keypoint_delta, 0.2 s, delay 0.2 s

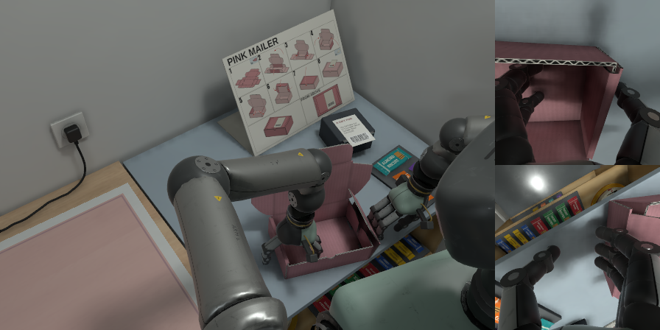R 356 1013 711, -27 96 -7, -92 -28 -26, 45, tips 0 -32 145, 23 31 146, 0 31 146, -23 30 147. L 104 1034 641, -10 100 -2, -96 -10 -25, 108, tips 0 57 145, 23 -50 146, 0 -69 144, -23 -54 146. Base. Camera 1059, 0 74 67, 100 0 0

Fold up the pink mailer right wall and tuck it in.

R482482495486502498481490497t500500499i500500500m500501500r500501500 L504511500514497502466500490t500500500i500491500m500515502r500494500 B500500500
